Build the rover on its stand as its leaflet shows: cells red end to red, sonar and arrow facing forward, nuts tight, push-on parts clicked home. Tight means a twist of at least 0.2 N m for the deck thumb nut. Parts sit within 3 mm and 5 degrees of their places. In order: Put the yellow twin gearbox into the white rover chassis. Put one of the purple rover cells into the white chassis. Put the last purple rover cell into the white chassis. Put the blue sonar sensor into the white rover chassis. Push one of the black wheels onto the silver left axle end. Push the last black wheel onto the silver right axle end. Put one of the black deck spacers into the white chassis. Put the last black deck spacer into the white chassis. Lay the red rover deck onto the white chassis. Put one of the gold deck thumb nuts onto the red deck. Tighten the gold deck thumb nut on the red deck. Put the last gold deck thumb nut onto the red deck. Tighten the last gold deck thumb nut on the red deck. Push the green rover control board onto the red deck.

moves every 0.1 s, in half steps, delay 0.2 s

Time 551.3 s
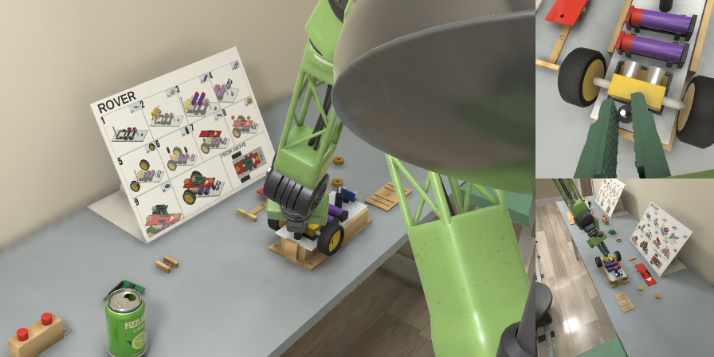C532 R525732575509577564599500486014e539578493

hold
hold
hold
R499500502500500500513
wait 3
R500494500
R500480500
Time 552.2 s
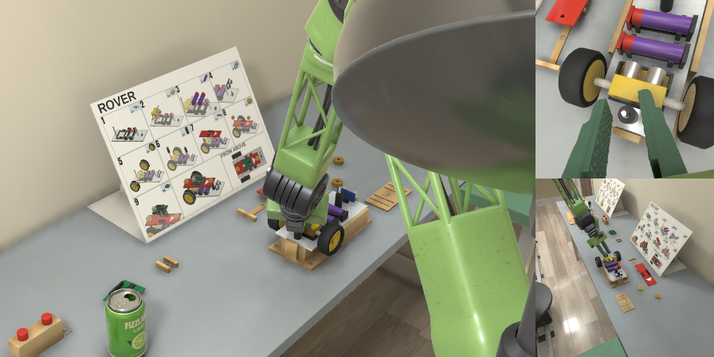C532 R525732575509577563599500486027e539578493

R501466507500502500500
R499460524499508502500
R496464545497516501500
R492476565497520501500
R489492581497522501500
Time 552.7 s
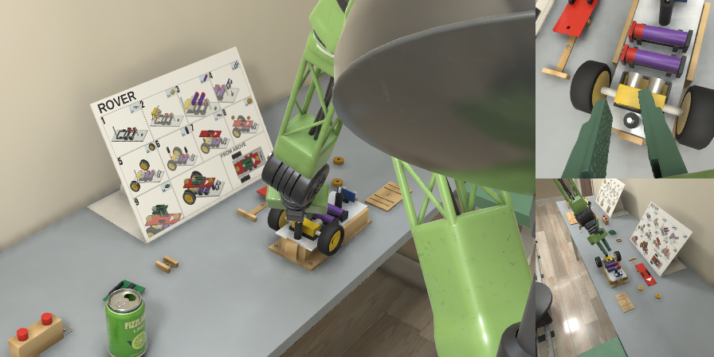C532 R525726578511577563599500483027e541575490

R491506596498526499500
R489514604498528499500
R486522609497528501500
R487528612497528501500
R490538606499528502500
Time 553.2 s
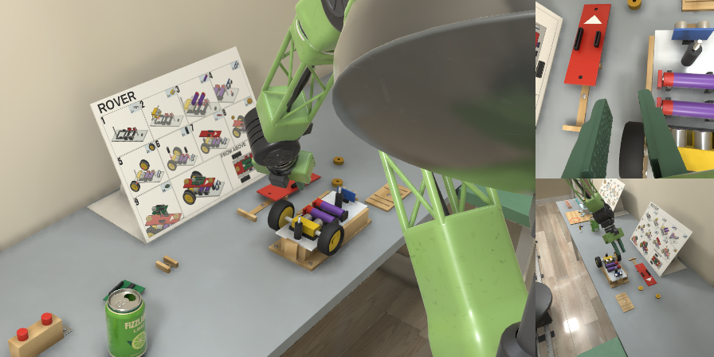C532 R522724600524579557592500462027e537584500

R493544597500526500500
R499546580500522500500
R504546560500516500500
R508538538500510500500
R508530520
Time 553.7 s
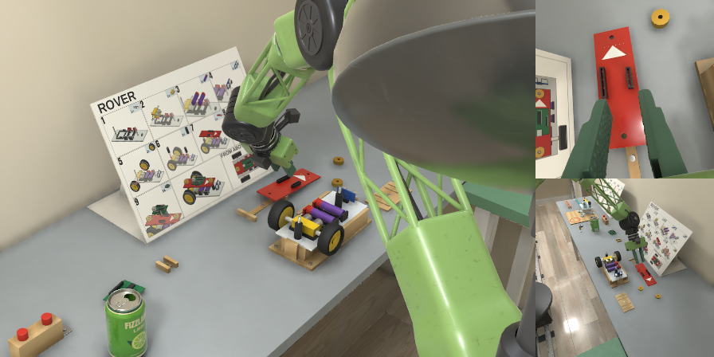C532 R520735627536580547580499440027e531606519

R505516507
R501506503
hold
hold
R500500500500500500536
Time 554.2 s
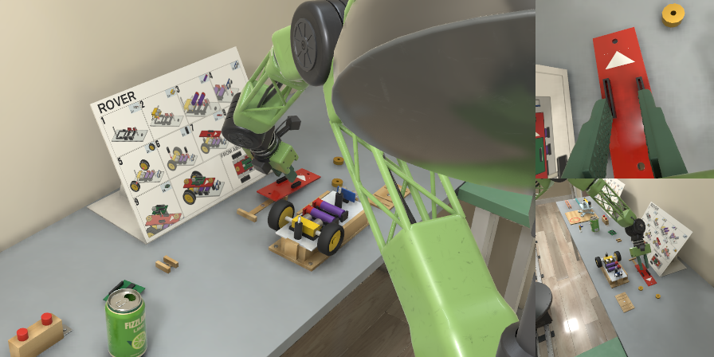C532 R521741633538580545577499437027e531613525

hold
hold
hold
hold
hold
hold
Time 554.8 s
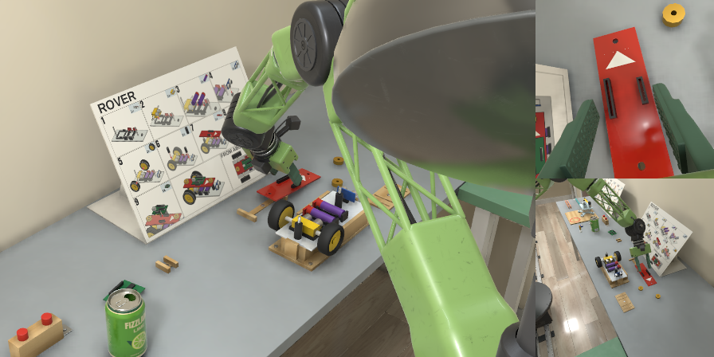C532 R521741633538580545577499437062e531613525

R502506501
R504514504
R509522509502498501500
R510528512
R507526508
